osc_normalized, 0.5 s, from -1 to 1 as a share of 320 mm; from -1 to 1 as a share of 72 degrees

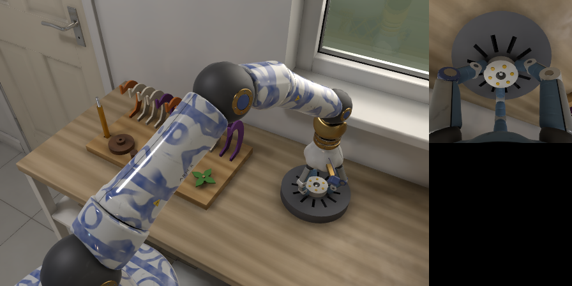R 612 -189 49, 1 -1 -100, -6 100 -1, 52, tips 0 -33 147, 30 18 147, -30 17 147. Base. Camera -86 -327 816, 62 39 -68, 52 -85 -2

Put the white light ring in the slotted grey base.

[0.000, 0.000, 0.018, 0.000, 0.000, 0.000, 0.02, 0.000, -0.032, 0.001, 0.026, 0.015, 0.001, -0.026, 0.018, 0.001, 0.000, 0.000, 0.000]
